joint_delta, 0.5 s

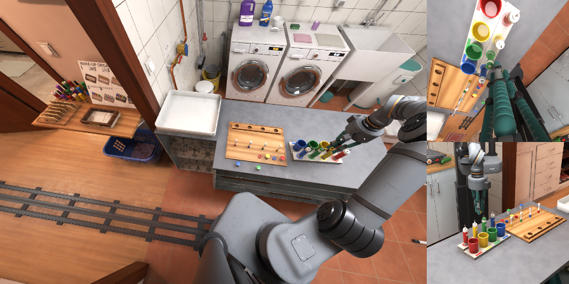R joints 32 -29 44 79 -17 67 -32, 629 -107 184, -1 1 -100, 17 -98 -1, 21. Torso joints 821. Base. Camera -5 206 838, 41 29 -87, 57 -82 0

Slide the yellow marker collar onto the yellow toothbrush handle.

R467580584338461588425496 B500500500
